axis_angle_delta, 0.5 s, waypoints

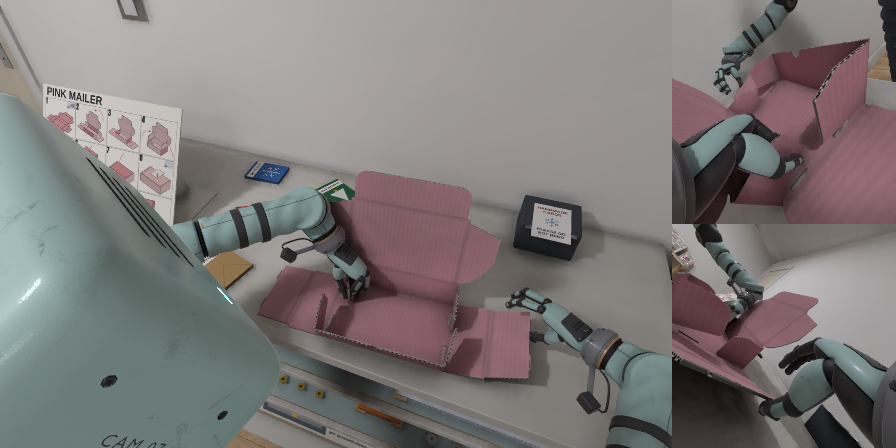R 576 -284 57, 37 59 -72, 37 61 70, 48, tips 12 8 105, 18 69 105, 4 69 105. L 554 27 14, 0 0 -100, 8 100 0, 0, tips 21 -32 104, 19 -41 105, 4 -38 102. Base. Camera 41 -171 691, 68 30 -67, 38 -92 -3

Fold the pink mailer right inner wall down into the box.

right position: -2.3 6.7 7.3; rotation: -0.56 0.27 0.79 17.4; gripper: 4.5; thumb: 0.0 0.3 -0.1; index: 0.0 0.0 0.0; middle: 0.0 0.0 0.0
left position: 0.0 0.2 -0.9; rotation: 0.84 -0.32 -0.43 0.1; thumb: -0.6 -1.5 -0.5; index: -0.3 1.1 -0.5; middle: 0.0 0.0 0.0
base: 0.0 0.0 0.0
